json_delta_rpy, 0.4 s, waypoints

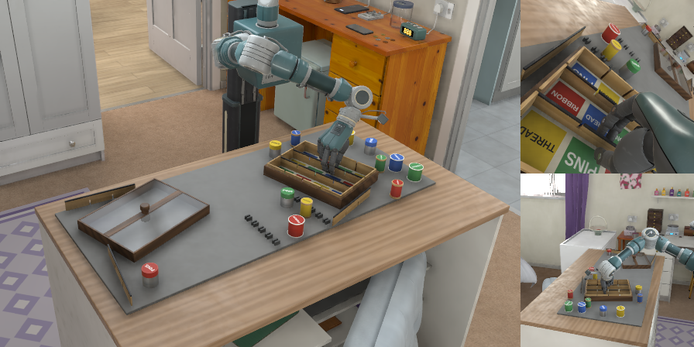R 599 -115 983, -2 -6 -100, 31 -95 5, 13, tips 15 33 124, 24 61 125, 6 61 125, -10 40 62, -21 40 56. Base. Camera 1774 -1194 1913, -70 49 -52, 55 83 4

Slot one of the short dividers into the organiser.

{"arm": {"position": {"x": -0.4, "y": -0.5, "z": 62.3}, "thumb": {"thumb_x": 0.2, "thumb_y": -0.3, "thumb_z": 0.0}, "index": {"index_x": 0.0, "index_y": -0.2, "index_z": 0.0}, "middle": {"middle_x": 0.4, "middle_y": 0.2, "middle_z": 0.3}, "ring": {"ring_x": 0.0, "ring_y": 0.0, "ring_z": 3.9}, "little": {"little_x": 0.0, "little_y": -0.9, "little_z": 3.8}}}
